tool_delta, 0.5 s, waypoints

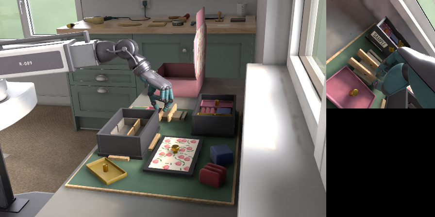R -27 445 1101, -3 99 -11, 97 1 -25, 15, tips 15 33 122, 23 62 123, 6 62 123, -8 32 78, -18 32 70. Base. Camera 502, -2 38 93, 100 4 0

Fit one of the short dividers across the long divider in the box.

R501500513500500500485t500509500i500493498m500491500r500500500l500500500 B500500500
